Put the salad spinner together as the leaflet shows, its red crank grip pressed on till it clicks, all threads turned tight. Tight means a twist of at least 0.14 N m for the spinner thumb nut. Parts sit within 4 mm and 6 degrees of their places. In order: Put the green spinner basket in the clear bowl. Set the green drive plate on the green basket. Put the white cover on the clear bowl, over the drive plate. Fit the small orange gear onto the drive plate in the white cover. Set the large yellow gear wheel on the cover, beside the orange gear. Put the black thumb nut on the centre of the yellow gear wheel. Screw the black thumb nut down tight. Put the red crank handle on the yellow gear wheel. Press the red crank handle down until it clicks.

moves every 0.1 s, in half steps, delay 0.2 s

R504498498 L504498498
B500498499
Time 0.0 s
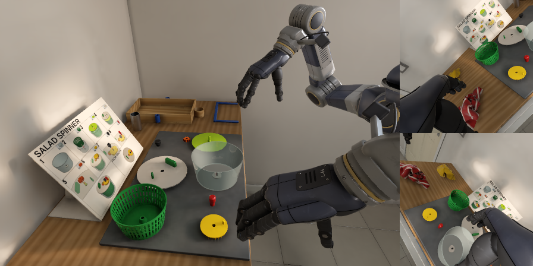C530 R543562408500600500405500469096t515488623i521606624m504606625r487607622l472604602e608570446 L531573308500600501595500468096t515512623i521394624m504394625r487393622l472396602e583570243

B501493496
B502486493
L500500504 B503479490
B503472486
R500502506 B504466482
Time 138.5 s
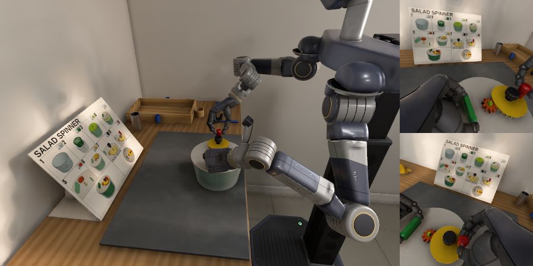C530 R516612449495591458401500510016t515530624i524561625m506561625r490540561l479540556e551574545 L513620413506573568600500491033t515486624i516421626m506456569r490460561l479460555e598626354

Rt501516495i499492498m499492497l500501498 Lm500500497r500499498l500499498
Rt503527489i498487495m499487494r499501498
R502500500t504535484i497482493m499483492l500501498 Lm500500497r500499498
R502506500t504535484m499482492r500501499
R502512498t504535484i496482493m499481491r500501499 Lm500499498r499499499l500499499
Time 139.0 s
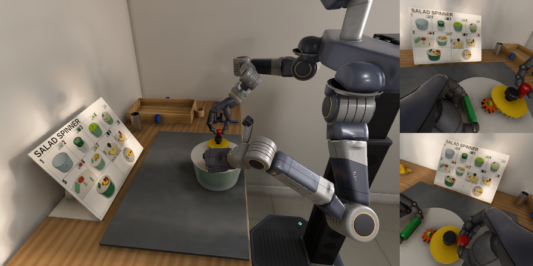C530 R516612449495591458401500511015t516531624i524561625m506561625r490540558l479540553e551574545 L513620413506573568600500491033t515486624i515421625m506456565r490459558l479459552e598626354

R502516498t504537482i496481492m499480490r500501499l500501499e498502496
R502522498t505539480i496479491m499479489r500501499
R502526496r500501499 Lr500498499
R502528496t504540479r500501499
R502528498502502496500
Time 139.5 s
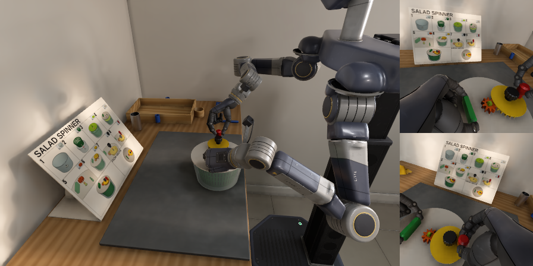C530 R516612448494590457401498510014t517532623i524561625m505560625r490542557l478542551e551574545 L513620413506573568600500491033t515486624i514420625m506455563r490458556l478458551e598626354

hold
R500524498
hold
R500522498t502535483i496480492m503485492r499501500
R500516500t501528488i496483494m504488494
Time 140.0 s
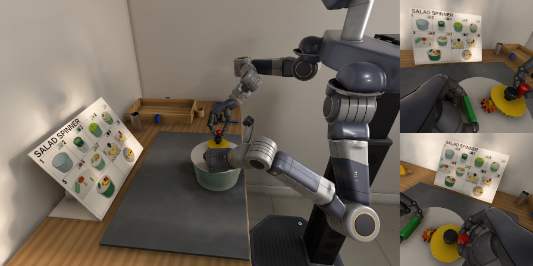C530 R516613448494590457401498511011t518533623i525562625m502557623r490542556l478542551e551575545 L513620413506573568600500491033t515486624i514420625m506455563r490457556l478458551e598626354

R502508500t500523491i496486495m504490496
R502500500t499520493i496487496m503491496
R502494498t498517494i497488496m501492496
R502490500t498516495i497489496m500492496
R504490500t498515496i497490497
